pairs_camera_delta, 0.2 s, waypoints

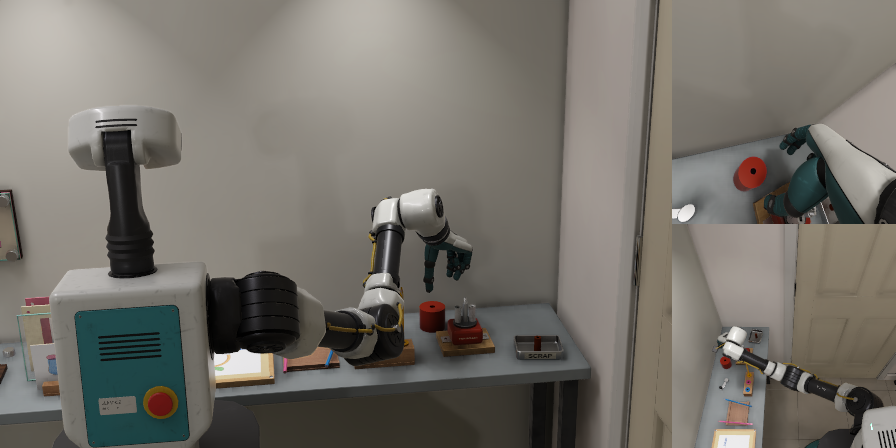R 221 115 2117, -2 91 41, 67 -29 68, 67, tips 15 6 125, 24 88 126, 6 88 126, -10 40 66, -21 39 59. Base. Camera 992, -4 -93 -36

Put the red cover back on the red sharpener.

position x=-13 y=+22 z=+27 rotation rx=-2.3 ry=+7.5 rz=+0.2 grip=-1 thumb thumb_x=+0 thumb_y=+0 thumb_z=+0 index index_x=+0 index_y=+0 index_z=+0 middle middle_x=+0 middle_y=-1 middle_z=+0 ring ring_x=+0 ring_y=+0 ring_z=+0 little little_x=+0 little_y=+0 little_z=+0 | base forward=+0 left=+0 turn_left=+0.0
